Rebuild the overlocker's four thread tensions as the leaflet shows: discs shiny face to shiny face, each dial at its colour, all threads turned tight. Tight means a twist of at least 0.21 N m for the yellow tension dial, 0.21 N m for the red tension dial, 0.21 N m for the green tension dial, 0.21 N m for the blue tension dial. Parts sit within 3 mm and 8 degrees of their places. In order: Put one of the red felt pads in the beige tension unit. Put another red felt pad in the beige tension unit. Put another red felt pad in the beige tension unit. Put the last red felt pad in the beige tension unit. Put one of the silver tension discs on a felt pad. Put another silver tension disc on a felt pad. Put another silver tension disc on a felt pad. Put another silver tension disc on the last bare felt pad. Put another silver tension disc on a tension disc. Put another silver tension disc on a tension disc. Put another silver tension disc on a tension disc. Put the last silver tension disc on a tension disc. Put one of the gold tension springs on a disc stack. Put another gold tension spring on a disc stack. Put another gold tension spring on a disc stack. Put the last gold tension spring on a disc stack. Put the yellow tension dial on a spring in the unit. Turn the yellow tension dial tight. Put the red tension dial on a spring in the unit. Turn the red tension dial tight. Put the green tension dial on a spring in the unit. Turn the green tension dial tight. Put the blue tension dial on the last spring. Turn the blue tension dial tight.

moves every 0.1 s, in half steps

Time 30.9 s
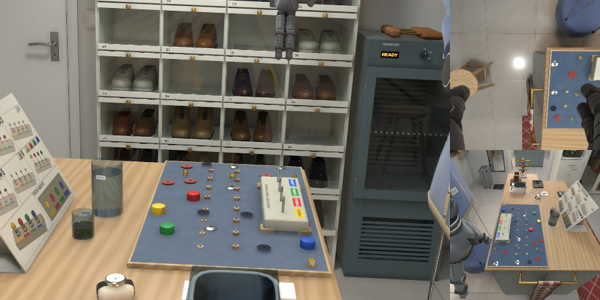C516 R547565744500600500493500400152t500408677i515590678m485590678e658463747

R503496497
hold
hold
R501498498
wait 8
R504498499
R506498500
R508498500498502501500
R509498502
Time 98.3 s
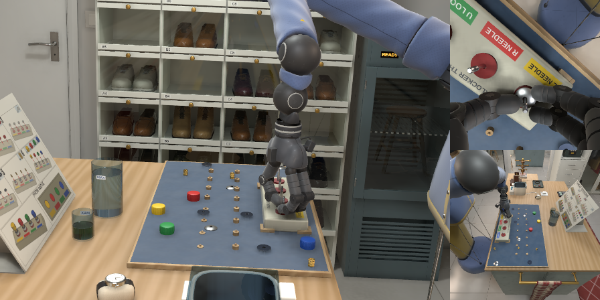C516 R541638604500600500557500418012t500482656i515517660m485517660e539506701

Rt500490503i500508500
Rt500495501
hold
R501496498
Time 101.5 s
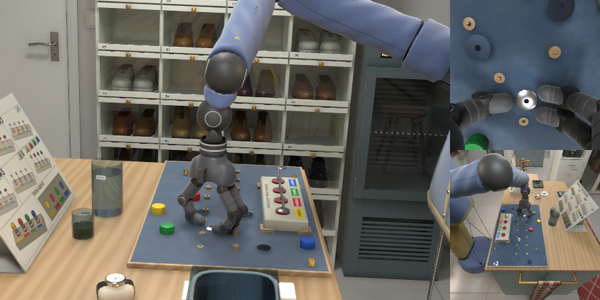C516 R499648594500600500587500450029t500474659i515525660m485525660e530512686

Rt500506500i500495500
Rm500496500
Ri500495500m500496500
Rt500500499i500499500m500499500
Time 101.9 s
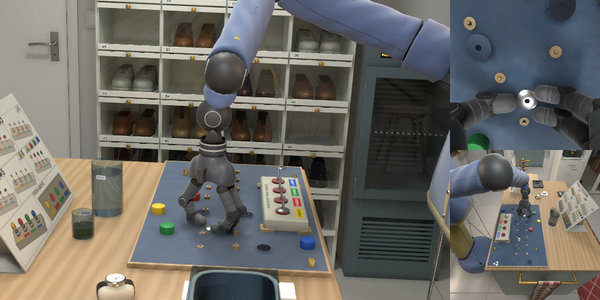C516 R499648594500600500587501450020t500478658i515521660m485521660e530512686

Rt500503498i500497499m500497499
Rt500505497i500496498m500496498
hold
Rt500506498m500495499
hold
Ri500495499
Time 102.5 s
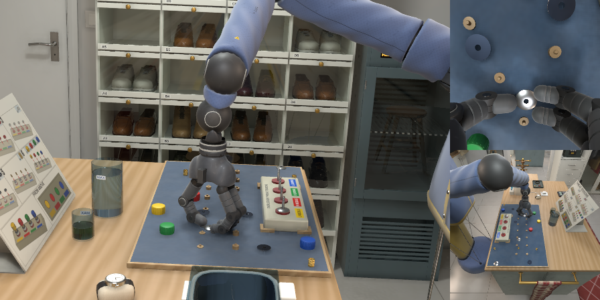C516 R499648594500600500587500450019t500478658i515520660m485520660e530513686

Ri500495498
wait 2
R504492499i500496499
R506482500t500505498m500496499e507486502
R517466507500502500500t500503499i500498499m500497499
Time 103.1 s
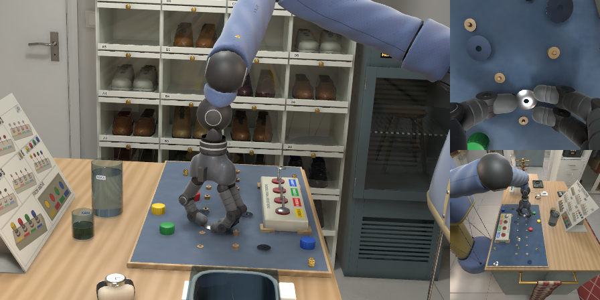C516 R500646595500600500587500450019t500479658i515520660m485520660e531511686

R530456516500504500500
R551450531500508500500
R569448542500512500500t500504498i500497499
R578452550502514499500e540470563
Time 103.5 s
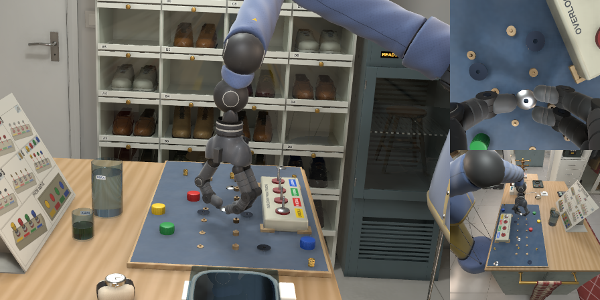C516 R510636601499600500583501445019t500478659i515520660m485520660e538505696

R582456550502514499500e543470560
R583458548501514498500e544476564
R584462550501512498500e547480565
R577470548501510498500e543484560
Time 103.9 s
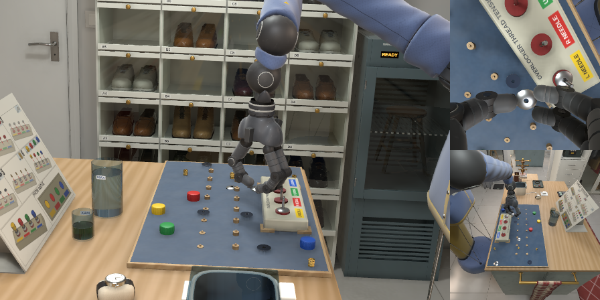C516 R527628612499600500578501437019t500478659i515520660m485520660e548498709

R569476542501506498500e539490553
R549486529501504498500e526496538
R530496516
hold
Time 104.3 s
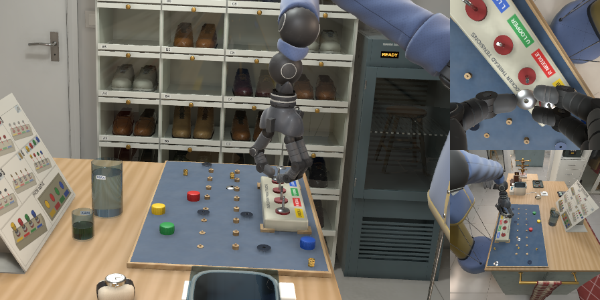C516 R538625619499600500575501434019t500478659i515520660m485520660e554496717

R504500499
hold
hold
hold
hold
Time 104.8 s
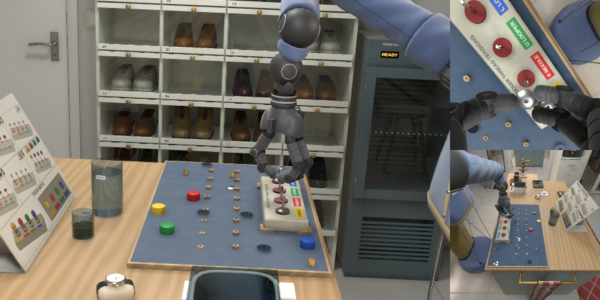C516 R538625620500600500575500434019t500478659i515520660m485520660e554496717

R507502504
R513506509
R514510511
R511512507
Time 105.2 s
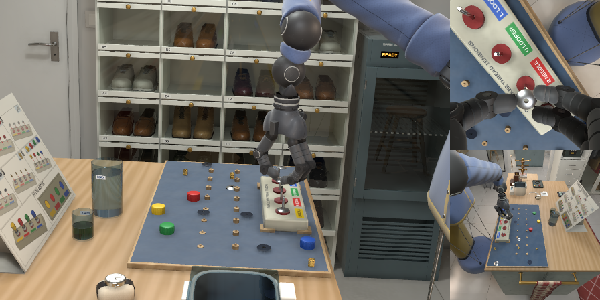C516 R540627622500600500575500434019t500478659i515520660m485520660e554498719

R507512504
R504510501
R502508499
R501506498
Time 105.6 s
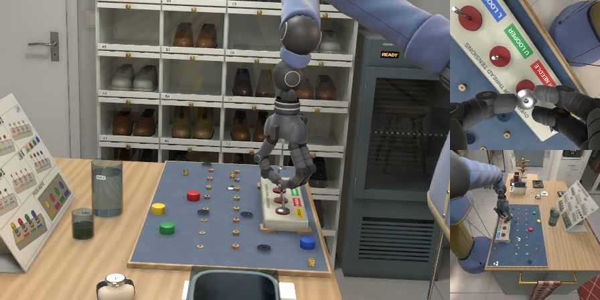C516 R541630622500600500575500434019t500478659i515520660m485520660e554500720

R501504498
R503504497
R504504499
R502504499
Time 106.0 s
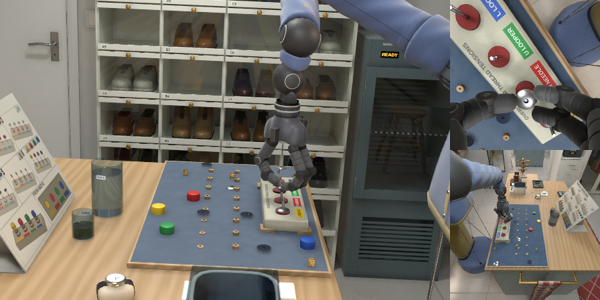C516 R541631622500600500575500434019t500478659i515520660m485520660e553501719

hold
hold
hold
R503502497
R503506497
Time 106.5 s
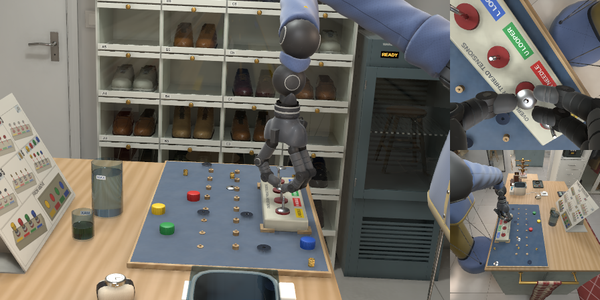C516 R541632622500600500575500434019t500478659i515520660m485520660e553501719

R501512498
R501518498
R501520498e494514502
R501518498e494514502
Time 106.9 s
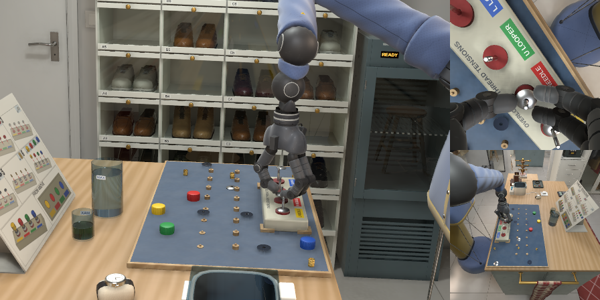C516 R541636622500600500575500434019t500478659i515520660m485520660e551504719

R501512498e497512503
R502510499t500503499i500498499
R502506499t500501500i500499500m500499500
Rt500499500i500501500m500501500
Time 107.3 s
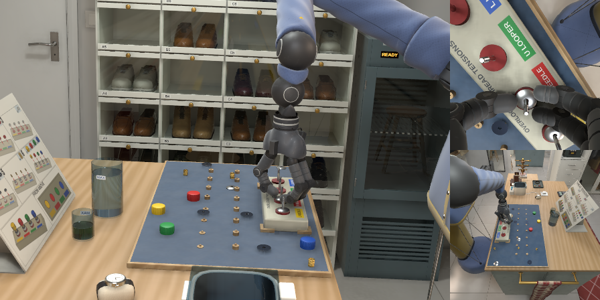C516 R541638622500600500575500434019t500478659i515520660m485520660e550505718

R501498498t500498500i500503500m500503500
Rt500496500i500504500m500504500
Rt500496500i500505500m500504500
Ri500503500m500503500
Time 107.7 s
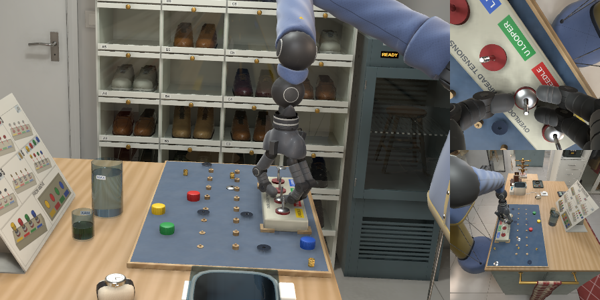C516 R541638622500600500575500434027t500475659i515524660m485524660e550505718

hold
R501496498
R503484497
R502468499500498500500
R496448507500490500500
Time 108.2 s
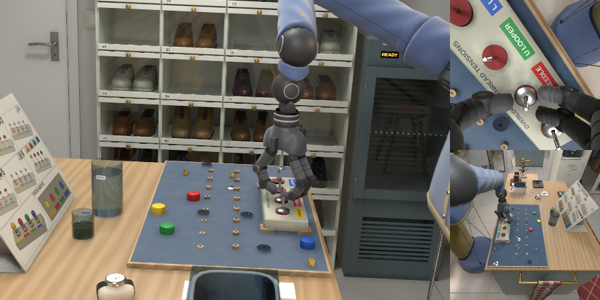C516 R541635622500600500576500435028t500474659i515525660m485525660e551503719

R488438516500478500500e540466530
R472454538500458500500e544478541
R457480557500440500500e543498552
R451498565500432500500
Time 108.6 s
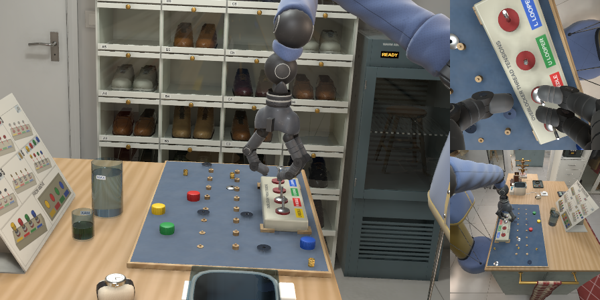C516 R535626631500600500592500460028t500474659i515525660m485525660e560499727

R452506563502430499500
R455512559502428499500
R457516557501426502500e522516533
R457520557501426502500e520518532
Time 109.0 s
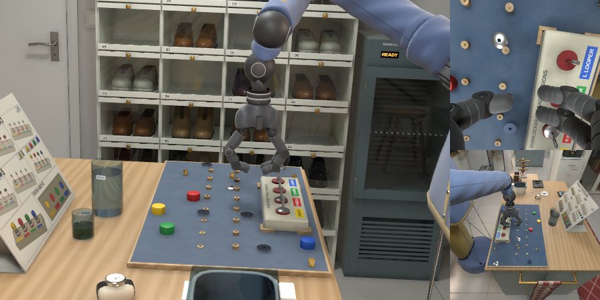C516 R524629645500600500599500513028t500474659i515525660m485525660e566502736

R456524561501428502500e516522526
R454530562501432502500e514524527
R457532557501446502500e509524522
R466534546501464502500e505524517
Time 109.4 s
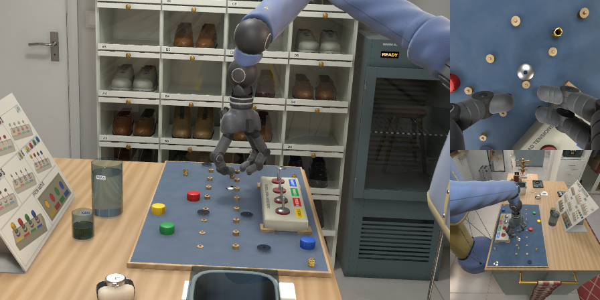C516 R514636658500600500582500558028t500474659i515525660m485525660e569506741

R479528527501482502500
R491520511
R499508502
hold
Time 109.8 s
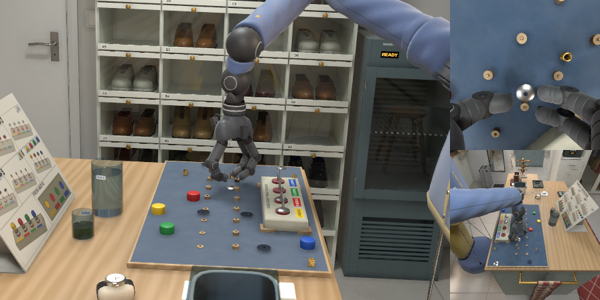C516 R511641663500600500577500564028t500474659i515525660m485525660e569509742

hold
hold
R501498498
R501506498e495518504
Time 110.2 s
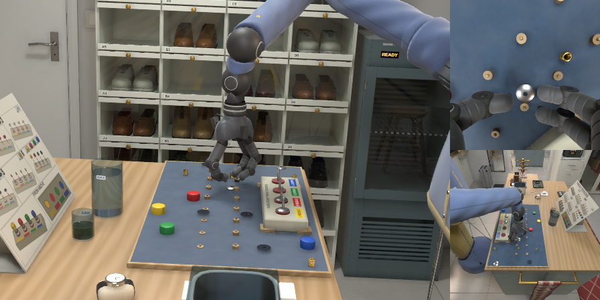C516 R511642663500600500577500564028t500474659i515525660m485525660e569509742

R501516496e492530509
R501524498e490540509
R501524498e490542509
R501518498
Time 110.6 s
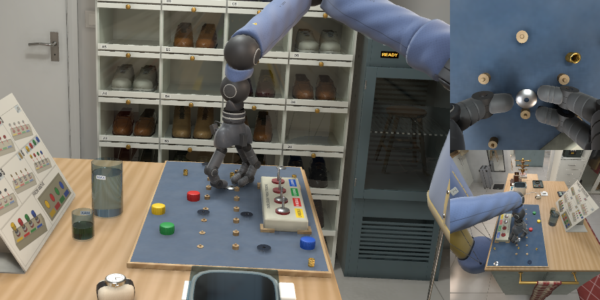C516 R511647662500600500577500564028t500474659i515525660m485525660e567516744

R501510498
hold
Rt500506500i500496500m500496500
Ri500495500m500495500
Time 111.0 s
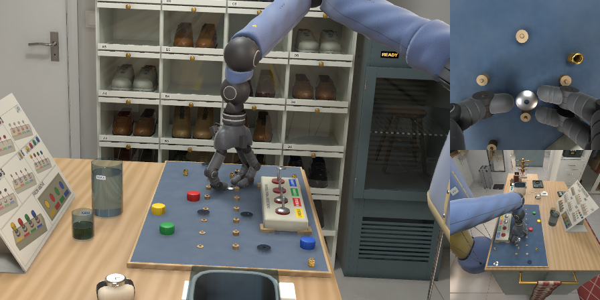C516 R511648662500600500577500564025t500476659i515524660m485524660e566517744

hold
Rt500499500i500499500m500499500
R504500499t500501499i500499499m500498499
Rt500504497i500497498m500496498
Rt500506497i500496498m500495498
hold
